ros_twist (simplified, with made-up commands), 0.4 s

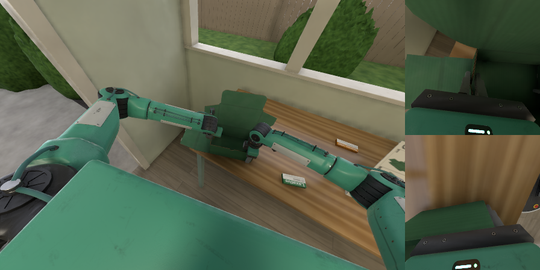R 558 -83 16, 1 -1 -100, -100 -8 -1, 60. L 603 140 64, 48 0 -88, 1 -100 0, 12. Base. Camera 120 27 685, 58 21 -79, 35 -94 0

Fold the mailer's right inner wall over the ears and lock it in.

right_twist: {linear: {x: -0.006, y: 0.002, z: 0.077}, angular: {x: 0.00, y: 0.00, z: 0.09}}
right_gripper: {position: 0.060}
left_twist: {linear: {x: -0.002, y: 0.024, z: 0.100}, angular: {x: -0.09, y: 0.16, z: 0.01}}
left_gripper: {position: 0.012}
cmd_vel: {linear: {x: 0.000, y: 0.000}, angular: {z: 0.000}}
